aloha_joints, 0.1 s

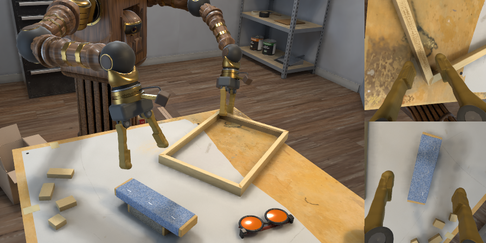R joints 72 77 118 65 79 76 7, 485 -673 169, 33 -13 -93, -36 -93 0, 100. L joints 92 -8 53 50 137 39 22, 562 -124 32, 9 -46 -88, -30 -86 42, 36. Torso joints 337. Camera 761 -1287 602, -26 84 -47, 95 32 4
[1.599, -0.145, 0.922, 0.874, 2.387, 0.685, 0.385, 0.36, 1.249, 1.347, 2.059, 1.134, 1.387, 1.322, 0.127, 1.00, 0.337]

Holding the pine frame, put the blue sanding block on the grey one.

[1.698, -0.088, 0.930, 0.996, 2.387, 0.688, 0.432, 0.36, 1.249, 1.348, 2.059, 1.135, 1.387, 1.322, 0.128, 1.00, 0.337]
